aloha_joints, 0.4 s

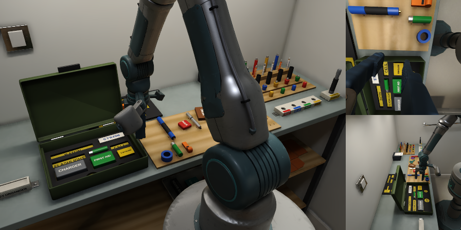R joints -8 27 124 0 28 -67, 464 57 955, 1 0 -100, -97 26 -1, 46. Torso joints 244. Base. Camera -265 309 1572, 73 -37 -57, -44 -90 2
[-0.131, 0.470, 2.173, -0.003, 0.488, -1.177, 0.51, 0.244, 0.000, 0.000, 0.000]

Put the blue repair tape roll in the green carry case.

[0.030, 0.436, 2.347, 0.096, 0.446, -1.205, 0.51, 0.244, 0.000, 0.000, 0.000]
